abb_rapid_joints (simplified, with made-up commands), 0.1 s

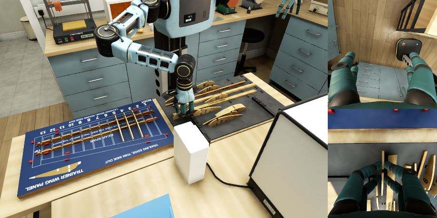R joints 66 69 -81 110 -102 80 53, 428 -304 895, -1 0 -100, -98 20 1, 0, tips 19 -6 130, 19 9 130, -19 8 131, -19 -7 131. L joints 57 115 -46 112 -73 97 -87, 303 506 1111, 0 0 -100, 0 -100 0, 112, tips 19 66 131, 19 -66 131, -19 -66 131, -19 66 131. Torso joints 731. Base. Camera 931 -715 1482, -64 40 -66, 55 83 -3
T_ROB_R: MoveAbsJ [66.1,69.1,-81.1,110.3,-102.4,80.5,52.9], v10, fine, tool0;
T_ROB_R: g_MoveTo 0.0;
T_ROB_R: Set_thumb [18.6,-5.9,130.4];
T_ROB_R: Set_index [18.6,8.7,130.5];
T_ROB_R: Set_middle [-18.6,7.5,130.7];
T_ROB_R: Set_ring [-18.6,-7.0,130.7];
T_ROB_L: MoveAbsJ [56.6,115.0,-46.4,111.5,-72.7,96.6,-87.2], v10, fine, tool0;
T_ROB_L: g_MoveTo 111.7;
T_ROB_L: Set_thumb [18.6,66.1,131.0];
T_ROB_L: Set_index [18.6,-66.2,131.0];
T_ROB_L: Set_middle [-18.6,-66.2,131.0];
T_ROB_L: Set_ring [-18.6,66.2,131.0];
Set_torso [730.7];
Set_base [0.0,0.0,0.0];

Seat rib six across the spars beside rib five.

T_ROB_R: MoveAbsJ [68.0,70.0,-79.6,111.8,-100.6,83.3,53.0], v80, fine, tool0;
T_ROB_R: Set_thumb [18.6,5.8,124.5];
T_ROB_R: Set_index [18.6,-10.8,120.3];
T_ROB_R: Set_middle [-18.6,-10.9,120.2];
T_ROB_R: Set_ring [-18.6,11.2,120.8];
Set_base [-0.2,-0.2,0.0];
